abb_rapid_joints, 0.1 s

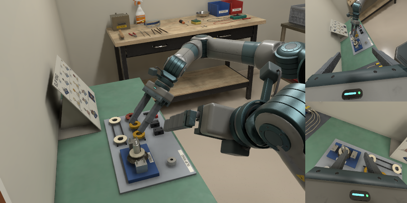R joints 72 77 -69 126 -123 60 46, 628 -402 132, 70 10 -70, 14 -99 0, 64. L joints 75 24 -31 96 101 -91 132, 614 22 348, 2 -82 -56, -88 25 -40, 128. Torso joints 661. Base. Camera 863 439 685, -30 -83 -47, -92 38 -8
T_ROB_R: MoveAbsJ [71.7,77.5,-69.0,125.6,-122.7,60.5,46.2], vmax, fine, tool0;
T_ROB_R: g_MoveTo 64.5;
T_ROB_L: MoveAbsJ [74.5,24.1,-31.5,96.1,100.6,-90.5,132.2], vmax, fine, tool0;
T_ROB_L: g_MoveTo 128.0;
Set_torso [661.2];
Set_base [0.0,0.0,0.0];

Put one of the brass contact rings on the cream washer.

T_ROB_R: MoveAbsJ [66.9,80.9,-69.7,129.3,-135.1,69.3,67.2], vmax, fine, tool0;
T_ROB_L: MoveAbsJ [74.5,24.1,-31.5,96.0,100.6,-90.5,132.1], vmax, fine, tool0;
Set_base [0.1,-0.1,0.0];
